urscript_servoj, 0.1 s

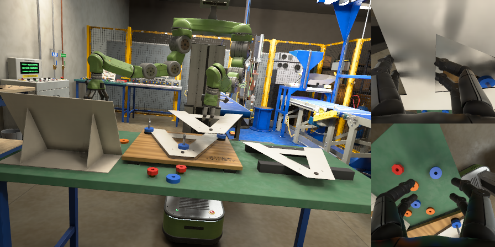R joints 54 20 49 34 133 131 -72, 395 -634 159, 0 0 -100, -87 49 0, 73, tips 18 -44 147, 18 45 147, -18 44 146, -18 -44 146. L joints -23 13 45 51 119 158 -45, 501 -15 150, -18 -6 -98, 98 -4 -18, 67, tips 18 0 138, 18 -83 142, -18 -81 143, -18 0 140. Torso joints 830. Base. Camera 1769 -138 402, -98 1 -21, -1 100 8
servoj([0.9510, 0.3548, 0.8607, 0.6008, 2.3184, 2.2783, -1.2606]) # right
rq_move(108) # right
set_thumb([0.018, -0.044, 0.147]) # right
set_index([0.018, 0.045, 0.147]) # right
set_middle([-0.018, 0.044, 0.146]) # right
set_ring([-0.018, -0.044, 0.146]) # right
servoj([-0.4014, 0.2346, 0.7800, 0.8840, 2.0750, 2.7633, -0.7836]) # left
rq_move(119) # left
set_thumb([0.018, 0.000, 0.138]) # left
set_index([0.018, -0.083, 0.142]) # left
set_middle([-0.018, -0.081, 0.143]) # left
set_ring([-0.018, 0.000, 0.140]) # left
set_torso([0.830])
set_base([0.000, 0.000, 0.0000])

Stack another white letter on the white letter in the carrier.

servoj([0.9524, 0.3516, 0.8635, 0.6018, 2.3184, 2.2803, -1.2629]) # right
set_index([0.018, 0.044, 0.147]) # right
set_middle([-0.018, 0.045, 0.146]) # right
servoj([-0.4771, 0.3830, 0.5838, 0.9303, 2.1790, 2.6596, -0.6154]) # left
rq_move(149) # left
set_thumb([0.018, -0.014, 0.127]) # left
set_index([0.018, -0.067, 0.148]) # left
set_middle([-0.018, -0.065, 0.150]) # left
set_ring([-0.018, -0.008, 0.135]) # left
set_base([0.000, 0.000, 0.0002])
